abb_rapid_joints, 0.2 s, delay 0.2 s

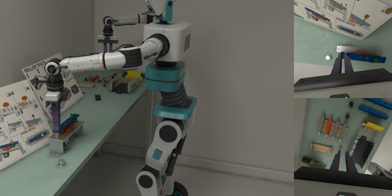R joints 107 50 -109 87 -79 85 -68, 515 -309 184, 0 0 -100, -98 -22 0, 20. L joints 25 94 -35 78 96 -80 3, 344 645 117, 1 0 -100, 30 -95 0, 10. Torso joints 384. Base. Camera -357 1781 719, 25 -91 -33, -96 -28 4
T_ROB_R: MoveAbsJ [106.8,49.6,-108.5,86.6,-78.8,85.0,-67.7], vmax, fine, tool0;
T_ROB_R: g_MoveTo 19.9;
T_ROB_L: MoveAbsJ [24.8,94.0,-35.4,77.9,95.9,-80.0,3.1], vmax, fine, tool0;
T_ROB_L: g_MoveTo 9.9;
Set_torso [383.7];
Set_base [0.0,0.0,0.0];

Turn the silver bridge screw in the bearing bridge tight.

T_ROB_L: MoveAbsJ [25.0,93.6,-35.3,77.7,95.5,-80.8,-46.3], vmax, fine, tool0;
T_ROB_L: g_MoveTo 0.0;
